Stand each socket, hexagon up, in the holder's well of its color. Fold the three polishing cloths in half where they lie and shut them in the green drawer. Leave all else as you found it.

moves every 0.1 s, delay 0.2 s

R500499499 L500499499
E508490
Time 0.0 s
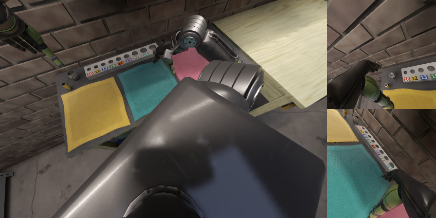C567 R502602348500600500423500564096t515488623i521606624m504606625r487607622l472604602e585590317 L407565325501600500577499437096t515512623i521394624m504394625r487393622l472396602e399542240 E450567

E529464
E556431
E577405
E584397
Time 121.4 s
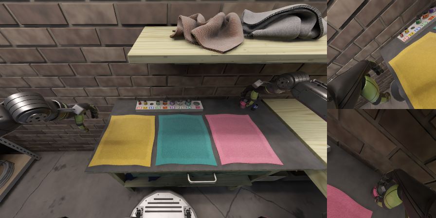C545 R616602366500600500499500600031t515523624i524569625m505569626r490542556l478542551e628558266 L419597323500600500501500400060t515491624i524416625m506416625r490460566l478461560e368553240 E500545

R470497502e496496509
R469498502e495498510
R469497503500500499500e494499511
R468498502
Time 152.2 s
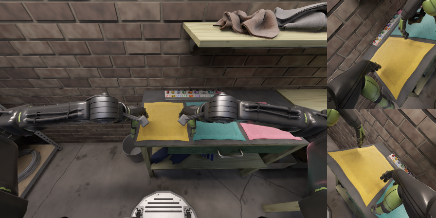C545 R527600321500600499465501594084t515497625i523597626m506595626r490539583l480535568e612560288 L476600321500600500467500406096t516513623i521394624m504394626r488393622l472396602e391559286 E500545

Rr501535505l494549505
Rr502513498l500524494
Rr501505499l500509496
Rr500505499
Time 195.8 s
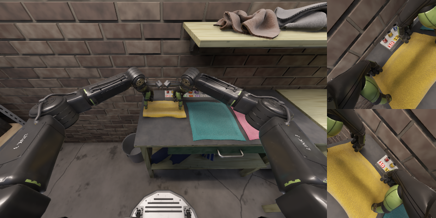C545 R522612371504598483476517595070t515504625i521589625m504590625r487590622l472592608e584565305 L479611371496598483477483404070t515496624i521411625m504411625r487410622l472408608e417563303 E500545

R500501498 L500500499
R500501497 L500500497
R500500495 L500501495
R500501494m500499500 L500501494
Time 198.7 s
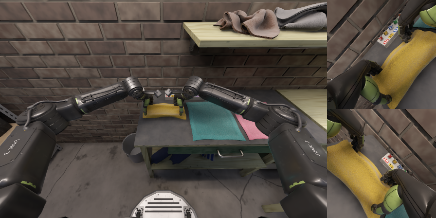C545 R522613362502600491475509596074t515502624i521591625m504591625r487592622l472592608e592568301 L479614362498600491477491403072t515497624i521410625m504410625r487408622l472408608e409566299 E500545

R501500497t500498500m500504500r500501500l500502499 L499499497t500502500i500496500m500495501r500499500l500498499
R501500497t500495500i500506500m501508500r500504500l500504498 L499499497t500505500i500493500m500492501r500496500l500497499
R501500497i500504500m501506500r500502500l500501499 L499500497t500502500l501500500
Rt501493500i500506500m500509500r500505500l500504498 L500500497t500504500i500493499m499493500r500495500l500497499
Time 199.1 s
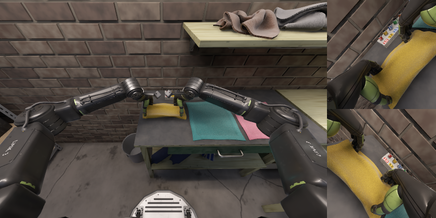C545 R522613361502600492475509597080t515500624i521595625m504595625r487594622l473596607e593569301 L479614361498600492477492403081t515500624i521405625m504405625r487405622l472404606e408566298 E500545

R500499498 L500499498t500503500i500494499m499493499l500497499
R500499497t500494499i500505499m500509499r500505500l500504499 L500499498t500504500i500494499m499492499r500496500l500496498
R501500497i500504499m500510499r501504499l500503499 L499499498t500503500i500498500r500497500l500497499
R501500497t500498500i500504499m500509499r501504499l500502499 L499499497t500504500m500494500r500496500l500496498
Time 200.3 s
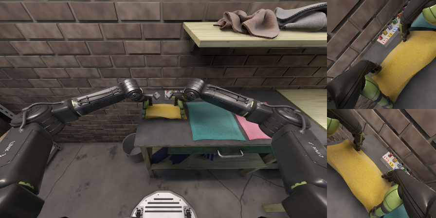C545 R523613359502600492475509597096t515491623i521604625m504609625r488604621l472602604e594569300 L478614359498600492477492403096t515510624i521397625m504393625r487396622l472397603e407566298 E500545

R500485500 L500485499m500503500
R500483500 L500483500
R500483500 L500483501i500498499
R500483500t500502500m500498500r500497500l500499501 L500483500t500497501i500499500m500503500r500501500l500502501
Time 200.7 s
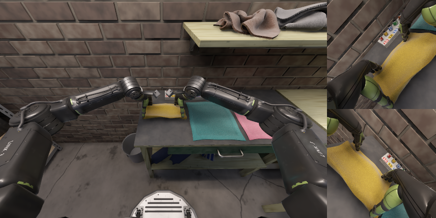C545 R523610359502600491475509596096t515491624i521602625m504603625r488603621l472602604e594567300 L478610358498600492477491403096t515510624i521399626m505396625r487396622l472397603e407565298 E500545

R500484496501500500500t500512500i500491500m500488500r500487500l500491504 L500484496501501500500t500486500i500509499m500512500r500511500l500509504
R501486491503499501500 L499485491503501500500i500508499m500512500
R503488486504498501500t500511500i500491499m500488500r500488500l500489504 L497487486504501499500i500509499m500512500r500510499
R504489482505498502500t500511500i500491499m500488500r500488500l500487501 L497488482504502499500t500490500i500511500m500512500r500511499l501510503e486494492
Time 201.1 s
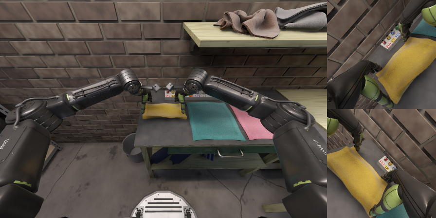C545 R523603359502600492475508597089t515495625i521599626m504599625r488598621l472599605e594564300 L478603358498600492476492403090t515505625i521401626m504401625r487399622l472400605e407562298 E500545

R504492479504498501500t500513500i500489500m500488500r500488500l500490500e516498490 L497492479504503499500t500486500i500513500m500512500r500511500l501519502
R504496478503498501500t500512500i500488500m500488500r500488500l500493499e513498491 L498495478503502499500t500486500i500512500m500512500r500513500
R503498478t500510500i500488500m500488500r500488500l499492499e511500492 L498498478501502499500t500489500i500512500m500512500r500512500l500512500
R502501477500498500500t500509500i500488500m500489500r500494500l499496500e509501493 L498500477t500491500i500511500m500511500r500512500
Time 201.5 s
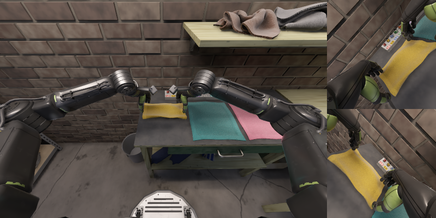C545 R524599352500600498472501596058t515511625i521585625m504583626r488582621l473580610e600564297 L477599352499600499473499404058t515490624i521417626m504417625r487414621l473415609e401560295 E500545

R501501477t500508500i500495500m500495500r500495500l500495500 L499501477500501500500t500499500i500502500m500501500r500507500
R501501477t500503500i500495500m500497500r500497500l500497500 L499501477500502500500i500502500m500501500r500502500
R501501477500499500500i500498500 L499501477t500497500i500503500m500502500r500503500l500503500
R502501478500498500500t500504498i500495499m500497499l500498500 L499501478t501491498i500507499m500504499
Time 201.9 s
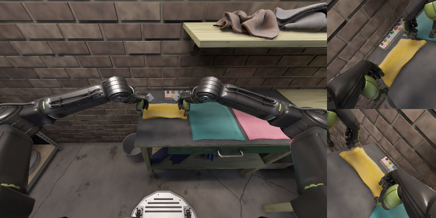C545 R525599343500600500470500595033t515523625i521572626m504570626r488572621l472574609e605564294 L476599342500600500472500404034t515478624i521429625m504429625r487428622l473427609e397561291 E500545

R502501479t500502500i500499500m500499500 L499501479500501501500t500499500i500502500m500501500r500501500l500501500
R502501480499499500500t500506499i500498499m500498499 L499501480500502501500t500495499i500503499m500502499r500501500l500501500
R501501482499498500500t500508498i500497499m500498499 L499501481t500503501i500499500m500500501
R501501483t500499500i500500501m500501500 L499501483500501500500t500497500i500502500m500501500
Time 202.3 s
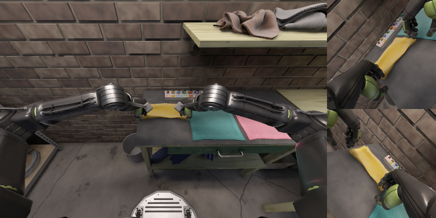C545 R526600333499600500468500595027t515526624i521568625m504568625r488569621l472571609e609565290 L476600332499600500469500405028t515475624i521433625m504431625r487431622l473429609e393561288 E500545

R501501483i500501501 L499501484t501491498i500504499m500502499
R501500484500499500500 L499501484499501500500t500500501i500499500m500501500
R501500485 L499500484t500503501
R501500485500499500500 L499500485500501500500i500496501
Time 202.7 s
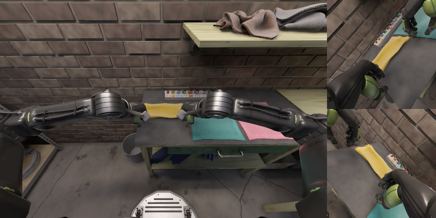C545 R527601326499600500467500594025t515528624i521568626m504568625r488569621l472571609e611565289 L476601326500600501468500405024t515472624i521435625m504432625r487431621l472430609e392562287 E500545

R501500490 L500500490
R500500495 L500500495
hold
hold
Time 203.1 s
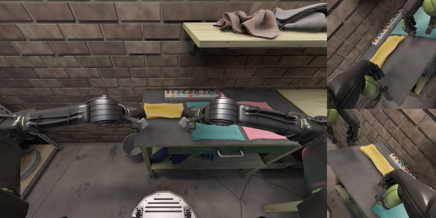C545 R527601321499600500465500594027t515526624i521568625m504568625r488569621l472571609e612566288 L475601320500600500467500406028t515475625i521432625m504432625r487431621l472430609e391562286 E500545

hold
B500496500
B500487500
B500475500
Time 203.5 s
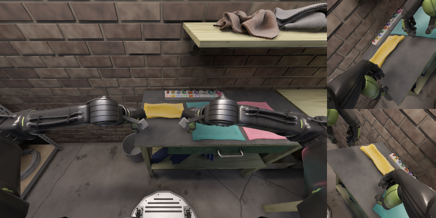C545 R527601320499600500465500594028t515526624i521568625m504568625r488569621l472571609e612566287 L475601320499600500467500406028t515475625i521432625m504432625r487431621l472430609e391562286 E500545

B500463500
B499454500
R503499499500500500500 B499446501
B499441501
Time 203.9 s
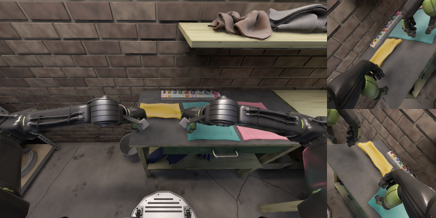C545 R528601321500600500465500594028t515526624i521568625m504568625r488569621l472571609e614566287 L476601320500600500467500406028t515475625i521432625m504432625r487431621l472430609e393562286 E500545

B500439501
B500439500
B499441501
B499445501
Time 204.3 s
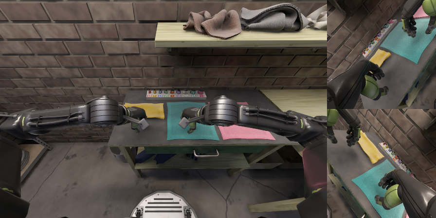C545 R527601321500600500465500594028t515526624i521568625m504568625r488569621l472571609e612566288 L475601320499600500467500406028t515475625i521432625m504432625r487431621l472430609e391562286 E500545

B500452500
B500460500
B500471500
B500483500
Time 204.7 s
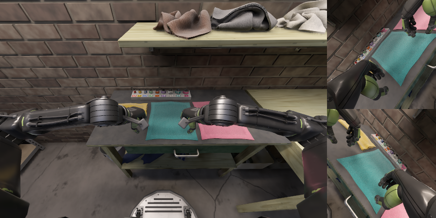C545 R527601321499600500465500594028t515526624i521568625m504568625r488569621l472571609e611566288 L475601320499600500467500406028t515475625i521432625m504432625r487431621l472430609e390562286 E500545

B500493500
hold
hold
hold
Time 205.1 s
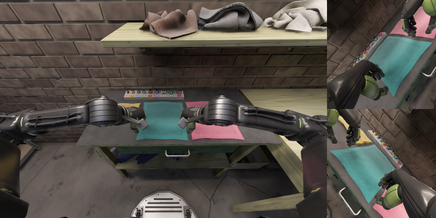C545 R526601320500600500465500594028t515526624i521568625m504568625r488569621l472571609e610566288 L474601320499600500467500406028t515475625i521432625m504432625r487431621l472430609e389562285 E500545

hold
hold
hold
hold
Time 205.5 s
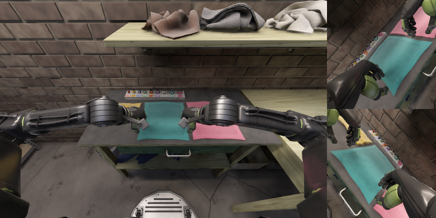C545 R527601320500600500465500594028t515526624i521568625m504568625r488569621l472571609e612566288 L475601320500600500467500406028t515475625i521432625m504432625r487431621l472430609e391562286 E500545

R499501498i500499500m500499500r500499500l500499500 L500501499t500499500i500501500r500501500
R498511495503500501500t500503500i500498500 L501511496503500499500
R496521492505500502500t500507499i500496499m500498500 L501521493505501498500
R496526491505500502500t500500501i501500500m500499500 L501526493505501498500
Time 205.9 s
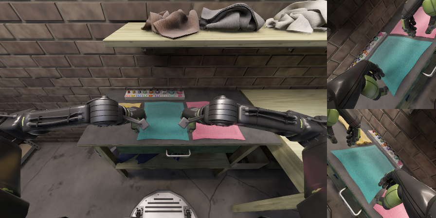C545 R527602320500600500465500594027t515526624i521568625m504568625r488568621l472570609e612567287 L475602320500600501467500406028t515474625i521432625m504432625r487432621l472430609e391564285 E500545

R497525494504500501500t500498500i500501500 L500525495503500498500
R499516497 L500516497
hold
Rt500499500
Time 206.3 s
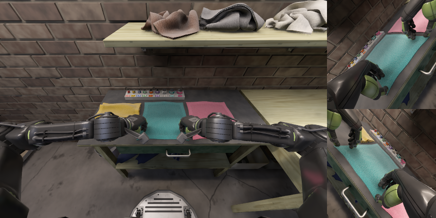C545 R526612318497600506465493594024t515528624i521566625m504567625r488568621l472570609e612573285 L476612318502600506466507406027t515474625i521433625m504432625r487432621l472430609e389570282 E500545

hold
R500499499
R500500499 L500500499
R500501499 L500501499
R500502499 L500502499
R500502499 L500502500
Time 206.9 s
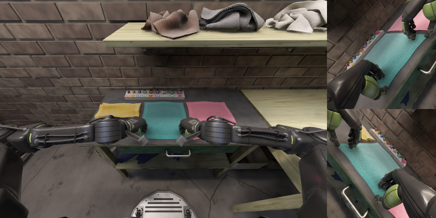C545 R526614318497600507465493593026t515526624i521567625m504567625r488568621l472570609e612574284 L476614318502600506466507406027t515474625i521433625m504432625r487432621l472430609e389571282 E500545

R500502499 L500502500
R500502499 L500501499
R500502499m500501500 L500502499
hold
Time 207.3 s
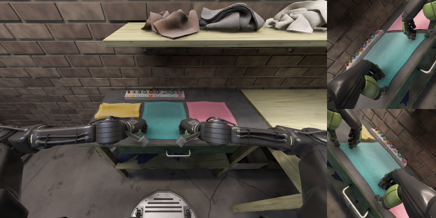C545 R526615318497600507465493593026t515526624i521567625m504567625r488568621l472570609e612575284 L476615318503600506466507406027t515474625i521433625m504432625r487432621l472430609e389571282 E500545

Ri500501500
Rr500497500l500497500 Lt500499500r500503500l500504500
R499502500t501506499i500496499m500499500r500494500l500494500 Lt501493499i500503500m500502500r500505500l500506500
Rt501513497i500492498m500497499 L500502500t501487497i500506499m500503499
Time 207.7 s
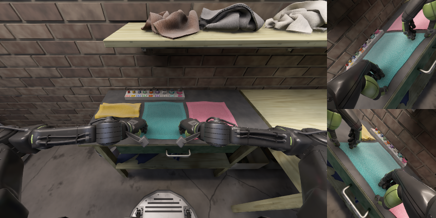C545 R526615318497600507465493593026t515527624i521567625m504567625r488568621l472570609e612575284 L476615318502600506466507406027t515474624i521433625m504432625r487432621l472430609e389572282 E500545

Rt502520494i500489497m500495498 Lt502483496i500508498m500505499r500503500
R500502500t503521493i500489497m500494498 Lt502482495i500508498m500505499r500502500l500502500
Rt502516494i500491497m500494498r500499500l500498500 Lt501487496i500507498m500505499r500502500l500502500
Rt501508497i500493498m500495499r500498500 Lt500493498r500503500l500503500
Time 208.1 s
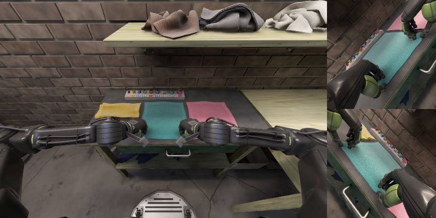C545 R525615318497600507465493593007t516541620i521560623m504565624r488562621l472564609e612575284 L476615318502600506466507406010t516462622i521438624m505435625r487437621l472435609e389572282 E500545

R501501498t500505499i499494499m500496500r500498500l500498500 L500501498t500499500r500503500l500503500
R500502498t500503500i499495499r500497500l500498500 Lt500503501i500502500r500503500l500503500
Rt499500501i500496499l500497500 Lt499505502i500500501m500501500
R501502498t499497502i500497500r500497500l501497500 L499502499t499507503i500499501
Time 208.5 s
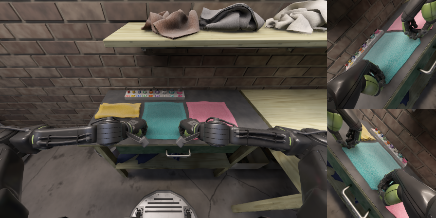C545 R525615318497600507465492593000t517545620i521558624m504562624r488559621l472561609e612575284 L476616318503600507466507406001t516456620i521442624m504438624r487441622l472440609e389572282 E500545

Rt499495502i500498500m500498500 Lt499507503i500498501m500501501r500501500
Rt499495502i500499500l500498500 Lt499504501i500499500r500501500l500501500
Rr500498500 Lm500502500
Rt500499501i500498500m500497500 Lt500499500i500501500r500501500l500501500
R501502498t500506498i500495498m500496499 Lt501493498i499504499m500504499
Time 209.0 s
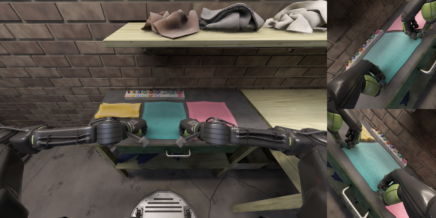C545 R525615318497600507465492593004t516541622i521558624m504562624r488557621l472558609e612575284 L476616318503600507466507406006t516461623i521442624m504438625r487443621l472441609e389572282 E500545

Rt501513495i499491497m500494499 L500501498t501486495i499507498m500506498
Rt502518492i499488496m500492498l500499500 Lt502479490i499511496m500508497
Rt502517492i499488496 L499502499t502481491i500512496m500508497r500501500l500501500
Rt502516492i500487495m501491497r500499500
Rm501490497r500498500l501498500
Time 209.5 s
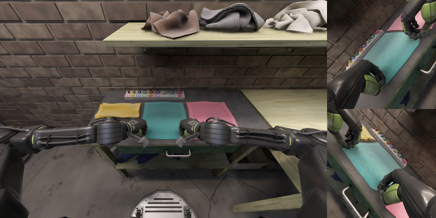C545 R525615318497600507465492593000t516545621i520557624m504561625r488555621l472558609e612575284 L476616318503600507466507406000t516453620i521444624m504439625r487443621l472441609e389572282 E500545

Rt502512494i499487495 L499502498i499512495m500508497r500501500l501501500
R501502497 Lr500502500l501502500
Rt502511495r500499500l500499500 Li498512495
Rt503512494m500490496l500499500 Ll500501500
Ri500486494r500499500 Lt502488494
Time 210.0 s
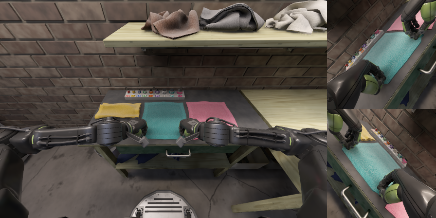C545 R525615318497600508465492593000t515551618i520555624m504559625r488553621l473555609e612575284 L476616318503600507466508406000t516449618i522444624m504441624r487445622l473443609e389572281 E500545

Rl500499500
hold
Rr500499500 Li499513495m501508497
R501502498 L499501499
R501499498 L499498499
R501496499 L499494499l500501500
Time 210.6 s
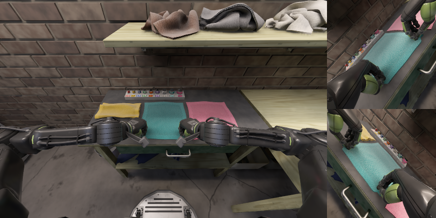C545 R525615318497600508465492593000t515551618i523554624m504559625r488552621l472554609e612575284 L476616318503600507466508406000t515449618i521444624m503441624r487446621l473444609e389572281 E500545

R501492500 L499491500r500501500
R501489502 L499488501t503488494
R500487503t504512494l500499500 L500486503i499513495
R500487504m501494497 L500486504
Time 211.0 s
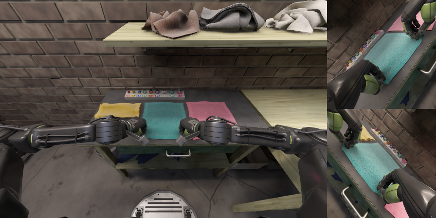C545 R525613318497600507465493593000t514551618i522553624m504557625r488552621l472554609e612574285 L476614318502600506466507406000t515449618i521444624m504443624r487446621l472445609e389571282 E500545

R500488504499501499500t504512494 L500488504m501507498
R500491503t501491506i499499501m500497501r499496500l500496500 L500490504t503487494
R500495501500500500500r500499500l501500500 Li500514494
Ri498497501m500497501l500501500 Lt503486493m500507497r500501500l500501500
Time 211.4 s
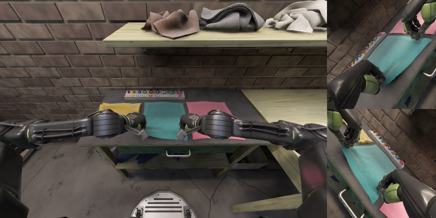C545 R525608320498600506466494594000t514551618i523554624m505555624r488552621l472553609e611571287 L476608320503600506466507406000t515449619i520444625m504443625r487447621l472445609e389568283 E500545

Rt501497501i499496499m500498499l500502500
R500499499t501501500i499496499m500498499r500501500 L500499499
Lt503486493
hold
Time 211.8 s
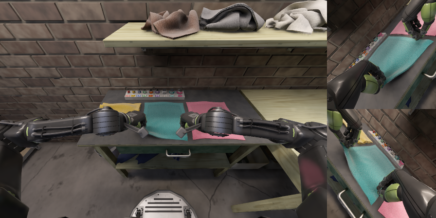C545 R525607321498600506466494594000t514544623i521554626m504553626r488550621l472553609e611571287 L476607321503600506466507406000t515449619i522445625m504443625r487448621l472446609e389568283 E500545

R499500499t501497500i500501499m500503500r499504501l499504500
R498500498t501486501i500510500m500510500r499511501l499511501 Lm501508497r500501500l500501500
R497501498t501483501i500515500m500515501r500515500l500519500 Li498514494
R496502498499500500500t500481501i500513500m500511500r500517500l501515500
R496503498t500488500i500509500m500510500r501511499l501509499 Lt503485492m500508496
